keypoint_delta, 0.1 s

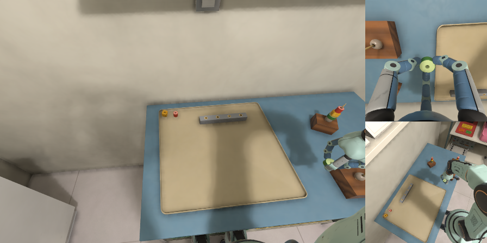R 505 521 232, -1 100 0, -89 -1 45, 29, tips 0 -21 146, 21 12 147, -20 12 146. Base. Camera 1469, 0 79 62, 100 0 0

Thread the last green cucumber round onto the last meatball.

R545476500489500506515500493t500504499i495497498m505498498 B500500500
